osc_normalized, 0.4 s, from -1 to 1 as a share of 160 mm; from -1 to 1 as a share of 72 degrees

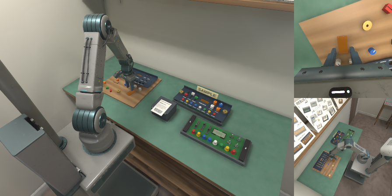R 495 187 62, 0 0 -100, 19 98 0, 38. Base. Camera -137 -483 820, 56 46 -69, 59 -81 -6

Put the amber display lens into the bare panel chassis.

[-0.001, 0.001, -0.128, 0.000, 0.000, 0.000, 0.31, 0.000, 0.000, 0.000]
